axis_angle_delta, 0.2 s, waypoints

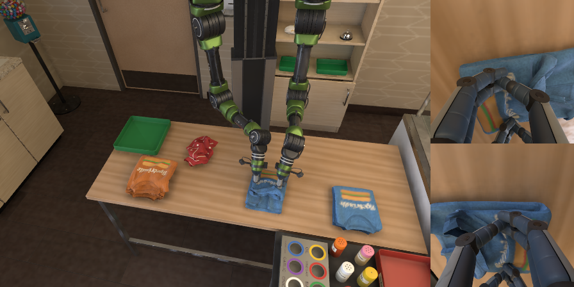R 511 -11 37, 0 0 -100, -99 17 0, 0, tips 0 0 142, 12 1 145, -12 2 145. L 539 107 38, 0 0 -100, 86 -51 0, 0, tips 0 -1 140, 12 0 143, -12 -1 143. Base. Camera 1344 -116 1190, -68 -6 -73, -3 100 -6

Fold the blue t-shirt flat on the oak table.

right position: 0.1 0.0 -0.7; rotation: 0.58 -0.81 0.06 0.1; gripper: 0.0; thumb: 0.0 2.3 -1.6; index: 0.0 -2.0 -1.2; middle: 0.0 -2.0 -1.2
left position: 0.2 -0.1 -0.7; rotation: -0.47 -0.87 0.15 0.1; thumb: 0.0 -1.9 -1.3; index: 0.0 1.8 -1.0; middle: 0.0 1.7 -1.0
base: 0.0 0.0 0.0
